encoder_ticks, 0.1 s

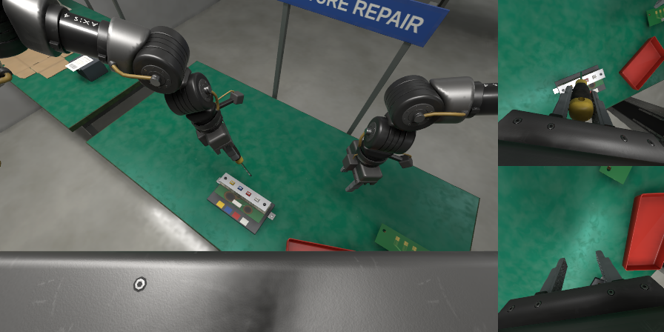R joints 90 47 -112 125 -72 -12 77, 400 -297 963, 0 1 -100, -100 0 0, 55. L joints 103 19 -115 116 -46 1 -64, 448 47 1040, -2 -34 -94, -93 -34 14, 33. Torso joints 851. Base. Head 0 60. Camera 117 0 1529, 50 0 -87, 0 -100 0
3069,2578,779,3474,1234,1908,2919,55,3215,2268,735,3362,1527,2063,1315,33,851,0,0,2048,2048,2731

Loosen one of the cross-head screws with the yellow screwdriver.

3074,2577,779,3477,1227,1912,2924,55,3267,2222,688,3335,1522,2129,1028,0,847,0,0,2048,2048,2731
